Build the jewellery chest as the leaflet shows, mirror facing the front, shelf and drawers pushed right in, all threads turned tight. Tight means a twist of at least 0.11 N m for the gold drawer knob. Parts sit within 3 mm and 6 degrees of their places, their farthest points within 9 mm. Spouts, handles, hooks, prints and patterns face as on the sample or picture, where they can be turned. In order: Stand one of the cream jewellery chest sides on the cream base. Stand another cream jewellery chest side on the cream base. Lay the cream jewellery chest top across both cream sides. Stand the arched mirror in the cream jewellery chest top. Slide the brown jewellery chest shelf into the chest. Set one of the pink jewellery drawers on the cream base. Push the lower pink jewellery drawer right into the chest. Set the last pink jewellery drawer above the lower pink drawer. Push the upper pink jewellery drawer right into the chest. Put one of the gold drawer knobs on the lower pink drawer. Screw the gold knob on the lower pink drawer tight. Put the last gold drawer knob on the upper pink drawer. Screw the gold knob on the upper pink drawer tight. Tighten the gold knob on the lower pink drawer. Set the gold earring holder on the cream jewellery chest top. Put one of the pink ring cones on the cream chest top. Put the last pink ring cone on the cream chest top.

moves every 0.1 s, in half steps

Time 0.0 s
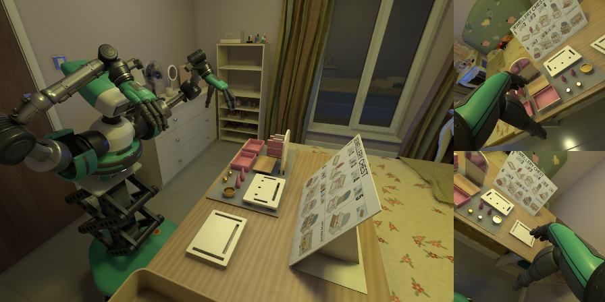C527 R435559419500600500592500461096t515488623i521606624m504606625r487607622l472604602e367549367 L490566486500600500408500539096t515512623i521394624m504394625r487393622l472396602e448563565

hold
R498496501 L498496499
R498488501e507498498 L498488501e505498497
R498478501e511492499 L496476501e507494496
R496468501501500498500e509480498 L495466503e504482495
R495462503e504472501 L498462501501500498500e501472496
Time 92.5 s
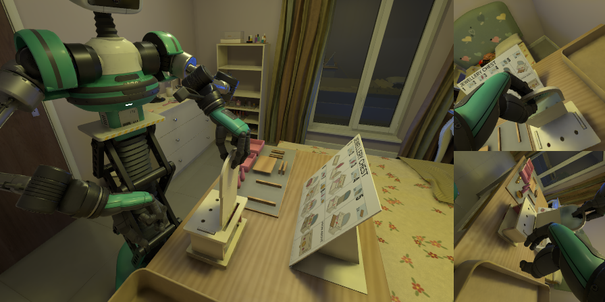C527 R456594337541590483552493585030t515525625i524569625m506569625r490540566l479539560e351557356 L501569370497599484409504540003t517463623i524446625m507446625r490457556l479461554e497541471

L499506502498504493500
L499506502496504493500
hold
hold
hold
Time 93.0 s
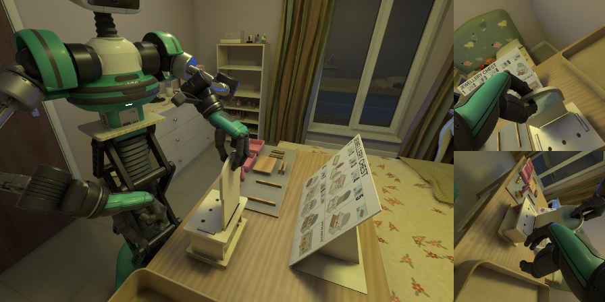C527 R456594337541590483552493585030t515525625i524569625m506569625r490540566l479539560e351557356 L501570371501598482410508542003t517463623i524446625m507446625r490457556l479461554e497542473

L498500499
L498504499
L500510500
L500512500e501500502
L500512500e501498502
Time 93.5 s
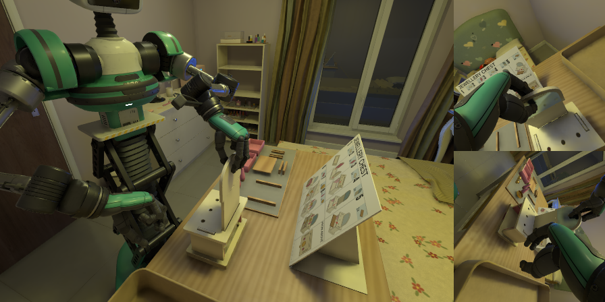C527 R456594337541590483552493585030t515525625i524569625m506569625r490540566l479539560e351557356 L501572370501598482410508542003t517463623i524446625m507446625r490457556l479461554e497542473

L500508500
hold
hold
hold
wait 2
L499508502
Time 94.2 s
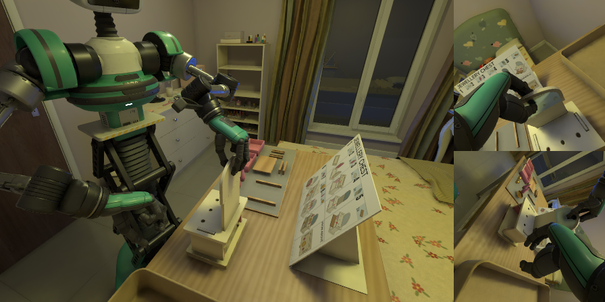C527 R456594337541590483552493585030t515525625i524569625m506569625r490540566l479539560e351556356 L501573370501598482410508542003t517463623i524446625m507446625r490457556l479461554e497542473

L499520502
L499538502
L500550500
L500560500
L498560499
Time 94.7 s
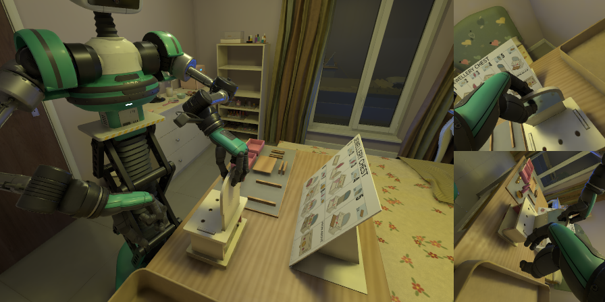C527 R456594337541590483552493585030t515525625i524569625m506569625r490540566l479539560e351556356 L501582370500598482410508542003t517463623i524446625m507446625r490457556l479461554e495547474

L499552502
L499540502
L499526502e499504502
L500512500
L500502500
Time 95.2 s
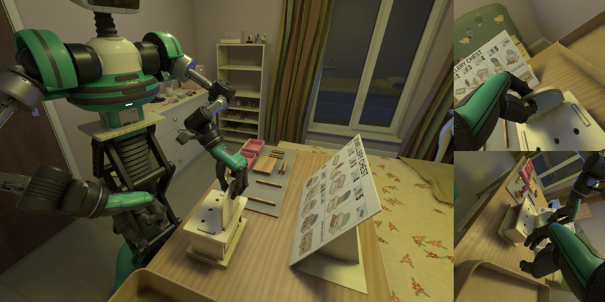C527 R456594337541590483552493585030t515525625i524569625m506569625r490540566l479539560e351557356 L501593370501598482410508542003t517463623i524446625m507446625r490457556l479461554e494550475

hold
hold
hold
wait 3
L499496502
hold
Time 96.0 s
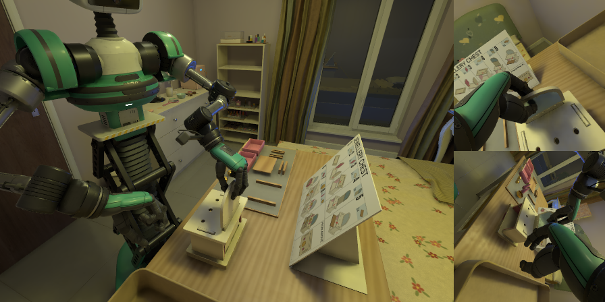C527 R456594337541590483552493585030t515525625i524569625m506569625r490540566l479539560e351557356 L500593371500598482410508542003t517463623i524446625m507446625r490457556l479461554e494550475

hold
L500498500
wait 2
L500500500
L500504500502502501500
L500506500501502502500
L500506500
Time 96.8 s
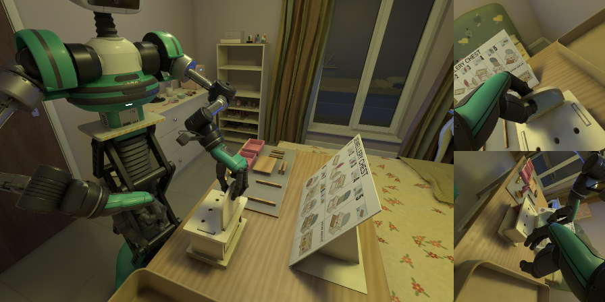C527 R456594337541590483552493585030t515525625i524569625m506569625r490540566l479539560e351557356 L501594370500598482410507543003t517463623i524446625m507446625r490457556l479461554e494550475

L500508500
L500508500
hold
hold
hold
L499502502t500487496i498507497m498507496r500502508l500500505
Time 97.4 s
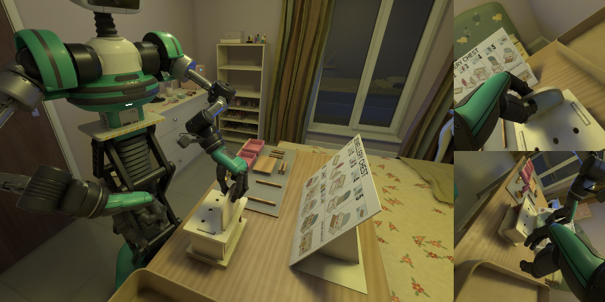C527 R456594337541590483552493585030t515525625i524569625m506569625r490540566l479539560e351557356 L501596370499598482410507543003t517463623i524446625m507446625r490457556l479461554e494551475

L501504502t502473488i496514494m498514492r500502506l500499503
L501510502t504461479i495520490m497520488r500500502l500499499
L501512502r500500497l501499497
L499516502r500499497
L501516502502498499500r500499497l501499498
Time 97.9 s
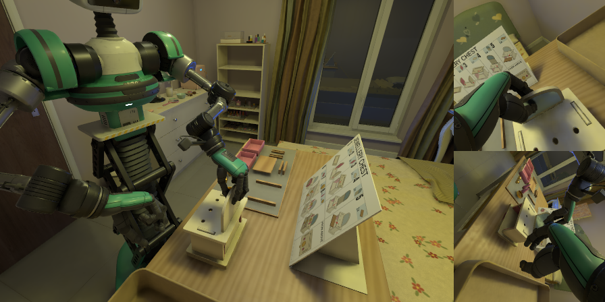C527 R456594337541590483552493585030t515525625i524569625m506569625r490540566l479539560e351557356 L501598370499598482410507543001t516463624i524446625m507447625r490459560l479460554e493551475

L501520504l500499498
L501524504
Lr500499498l500499498
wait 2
L501518504
L501514502502500501500
